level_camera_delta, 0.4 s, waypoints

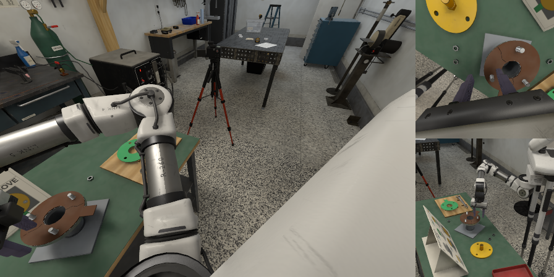R -428 419 107, 0 100 0, -50 0 87, 51. Base. Camera 575, 0 68 73, 100 0 0

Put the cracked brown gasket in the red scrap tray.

R575495582500543499500 B500500500
